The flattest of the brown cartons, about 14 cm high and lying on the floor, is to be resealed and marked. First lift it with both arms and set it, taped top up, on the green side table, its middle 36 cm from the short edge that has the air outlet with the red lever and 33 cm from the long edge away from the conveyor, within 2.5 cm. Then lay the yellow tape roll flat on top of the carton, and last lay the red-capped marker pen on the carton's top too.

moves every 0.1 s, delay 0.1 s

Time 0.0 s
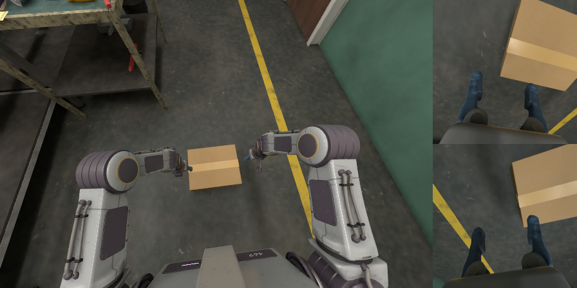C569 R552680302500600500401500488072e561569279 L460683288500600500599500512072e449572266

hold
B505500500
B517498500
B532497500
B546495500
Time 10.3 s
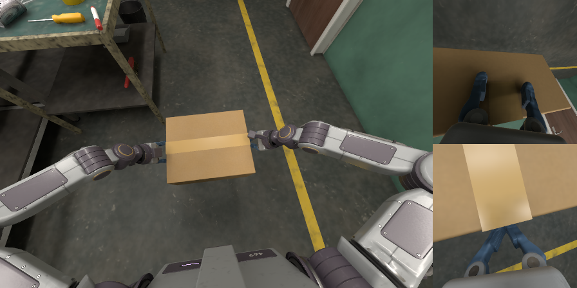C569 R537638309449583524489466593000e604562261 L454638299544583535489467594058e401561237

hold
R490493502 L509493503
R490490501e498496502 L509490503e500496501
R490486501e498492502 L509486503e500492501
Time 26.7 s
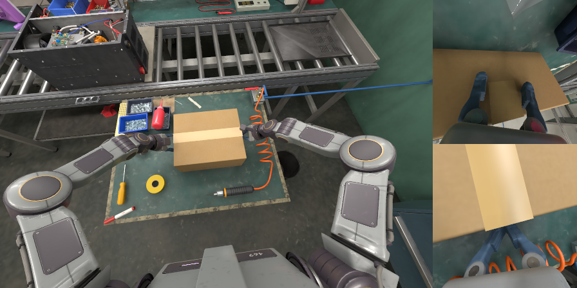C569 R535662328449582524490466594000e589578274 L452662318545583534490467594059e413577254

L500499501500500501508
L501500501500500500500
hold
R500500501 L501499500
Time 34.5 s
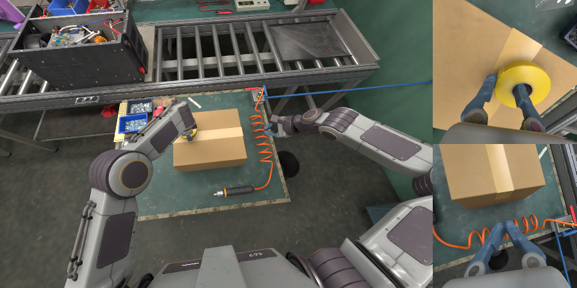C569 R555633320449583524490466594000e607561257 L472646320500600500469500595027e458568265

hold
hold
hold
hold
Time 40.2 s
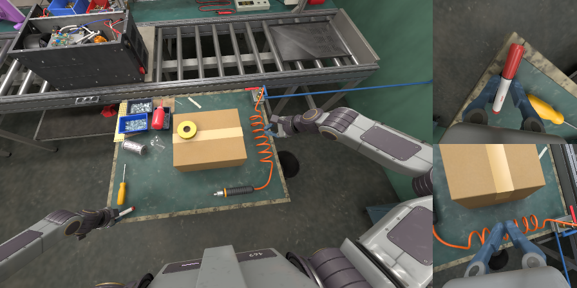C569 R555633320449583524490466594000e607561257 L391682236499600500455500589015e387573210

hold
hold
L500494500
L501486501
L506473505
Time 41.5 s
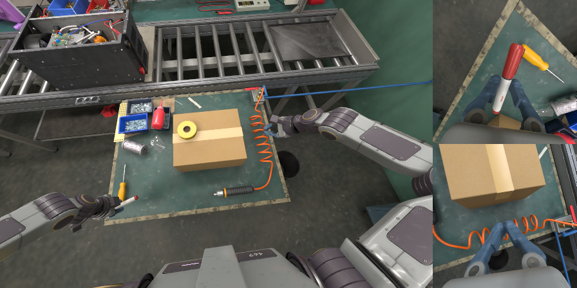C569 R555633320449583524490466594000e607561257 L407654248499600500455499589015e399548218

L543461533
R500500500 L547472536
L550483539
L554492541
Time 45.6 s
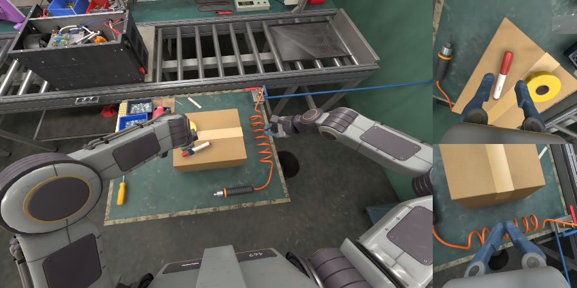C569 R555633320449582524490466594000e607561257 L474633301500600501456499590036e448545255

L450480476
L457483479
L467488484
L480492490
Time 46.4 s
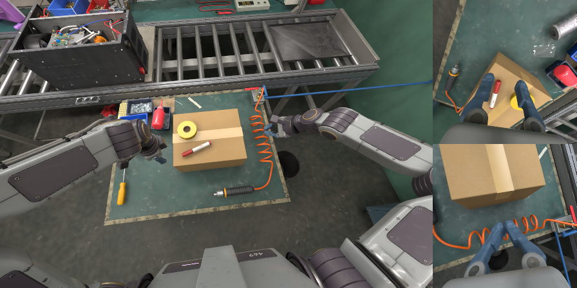C569 R555633320449582524490466594000e607561257 L452624291500600500456500590036e432536243

hold
hold
hold
hold
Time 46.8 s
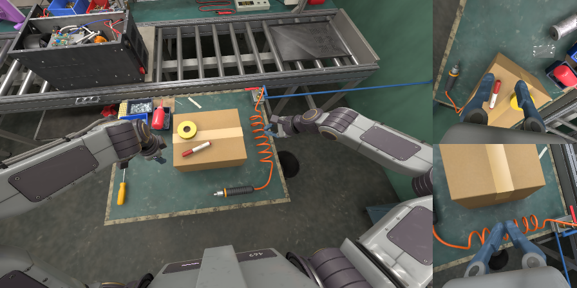C569 R554633320449583524490466594000e607561257 L452624291500600500456500590036e432536243

hold
hold
hold
hold
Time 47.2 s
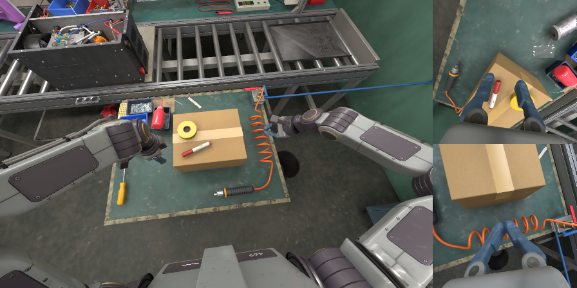C569 R554633320449583524490466594000e607561257 L452624291500600500456500590036e432536243

done
